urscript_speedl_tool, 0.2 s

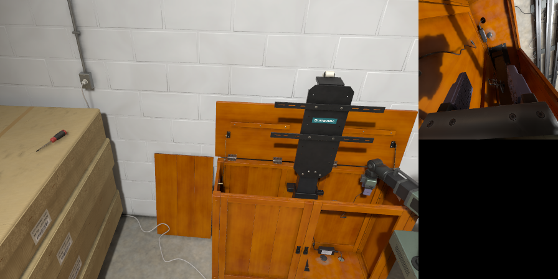R 939 1296 1415, 0 100 0, -28 0 -96, 60. Base. Camera 2097, 0 55 83, 100 0 0

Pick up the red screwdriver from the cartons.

speedl(in_tool([-0.001, 0.000, -0.099, 0.00, 0.00, 0.00]), a=5)
rq_move(93)
set_base([0.000, 0.000, 0.00])
